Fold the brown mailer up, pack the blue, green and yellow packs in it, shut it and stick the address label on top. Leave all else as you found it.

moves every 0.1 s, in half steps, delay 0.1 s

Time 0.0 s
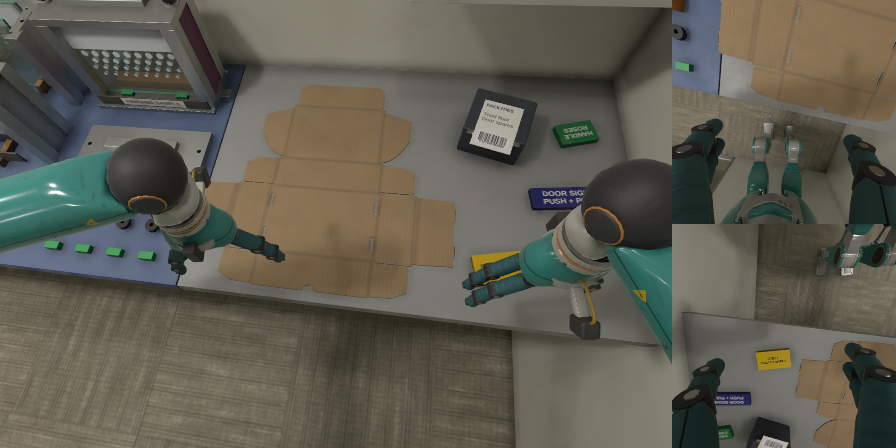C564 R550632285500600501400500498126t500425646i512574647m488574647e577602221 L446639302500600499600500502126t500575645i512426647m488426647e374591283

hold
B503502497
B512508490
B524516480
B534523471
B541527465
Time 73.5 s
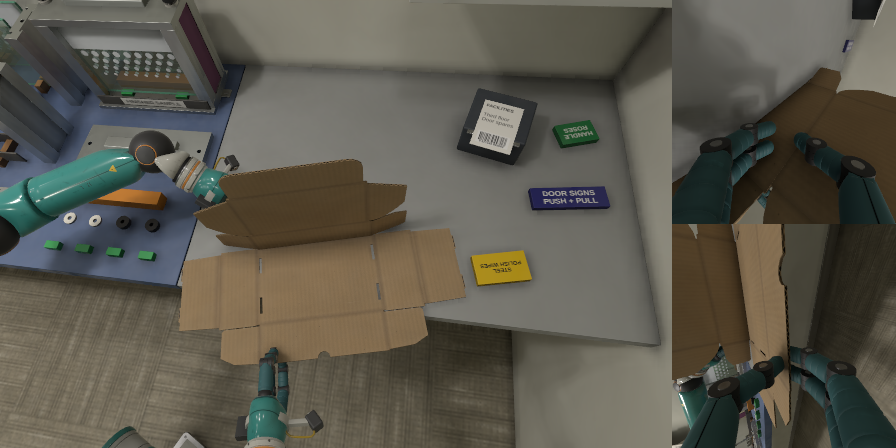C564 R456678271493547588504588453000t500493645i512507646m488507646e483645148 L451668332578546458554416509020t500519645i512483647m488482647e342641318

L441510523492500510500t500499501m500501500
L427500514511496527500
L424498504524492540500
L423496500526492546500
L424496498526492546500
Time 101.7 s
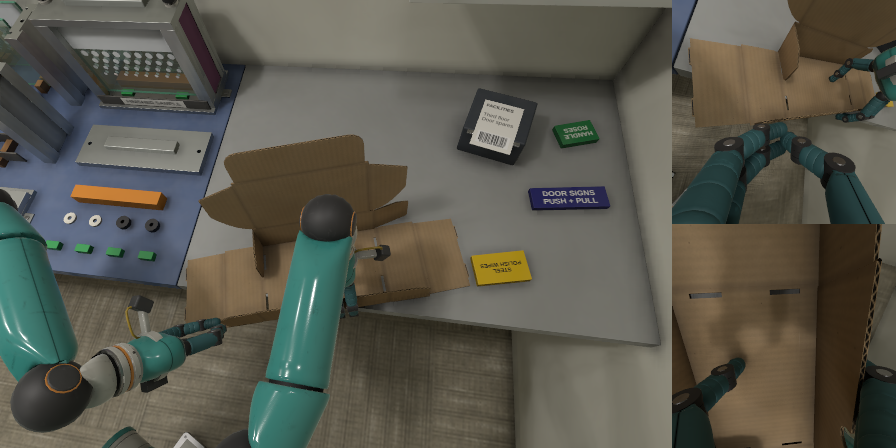C564 R486675302501600494512494401084t500449645i512550647m488549647e465619234 L437661275541581543591458493000t500505645i512495646m488496646e369615308

L524564498491498501500e507530492
L518560528489500496500
L503540556485498488500
L488522574480494480500
L488508581479490471500
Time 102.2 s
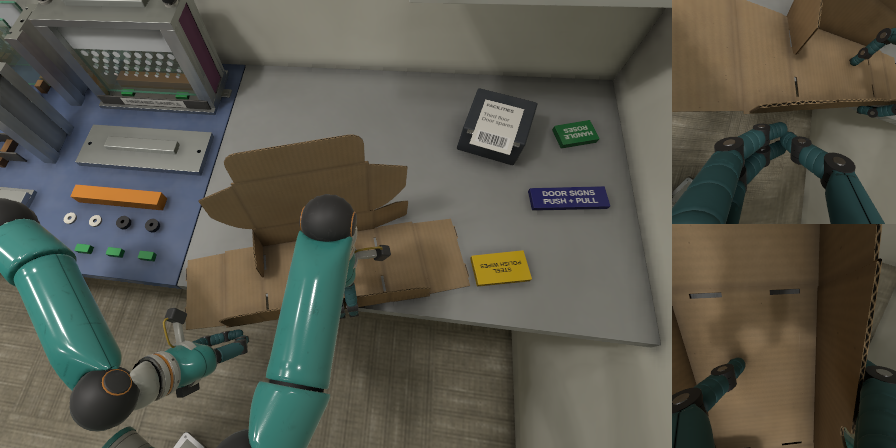C564 R486675302501600494512494401084t500449645i512550647m488549647e465619234 L440675280543583536589454499000t500505645i512495646m488496646e360623314

L496504582476482466500
L522502569472472465500
L548502556467468469500
L567502545465482485500
L574502535467502499500e522494491
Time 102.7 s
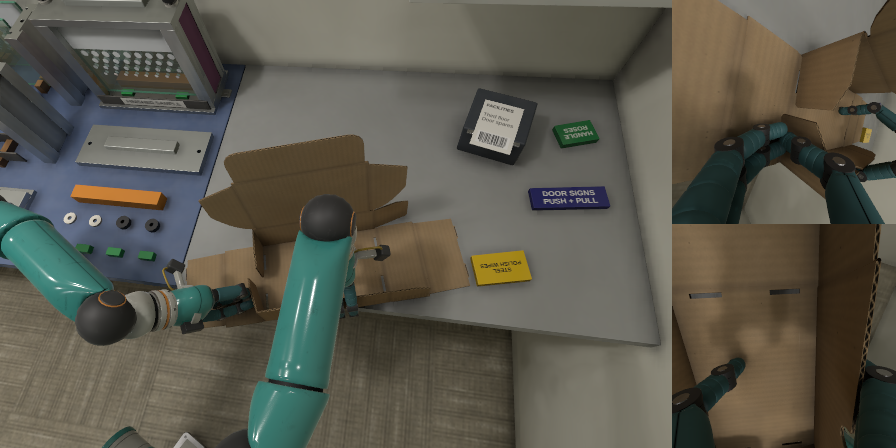C564 R486675302501600494512494401084t500449645i512550647m488549647e465619234 L448675299559577524569436534000t500504645i512495646m488496646e347631319

L575500510477518504500t500497499m500502499
L567498484490528505500t500498499m500502499
L551502472496532505500
L532502475501530503500
L517502487502518501500
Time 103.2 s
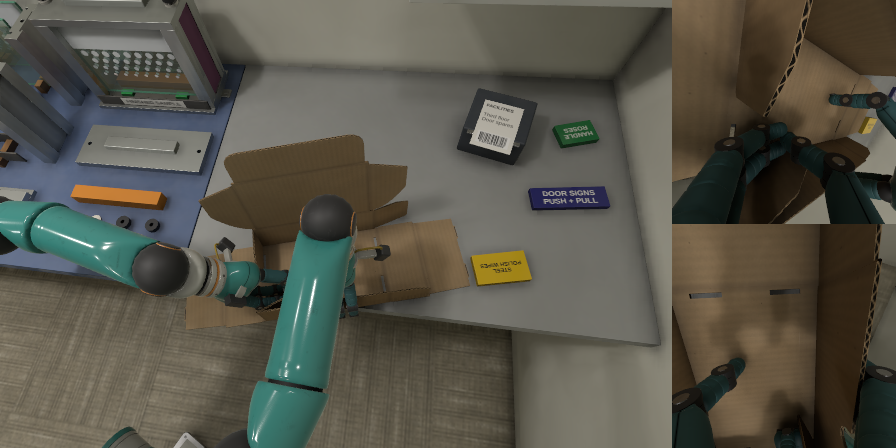C564 R486675302501600494512494401084t500449645i512550647m488550647e465619234 L463675296559581502578442523000t500504645i512495646m488496646e357629315

hold
L502502501
L502502501500500500500
hold
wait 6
L486504514496486499500
